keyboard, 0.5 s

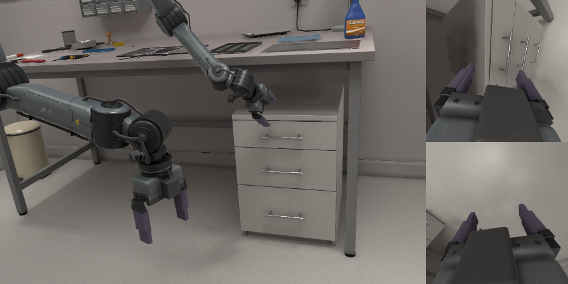R -143 437 723, 0 100 0, -65 0 -76, 94. L 169 415 1421, 47 68 56, -33 73 -60, 94. Base. Camera 572, -3 34 94, 100 9 0

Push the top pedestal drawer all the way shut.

L> a1 r1 s1
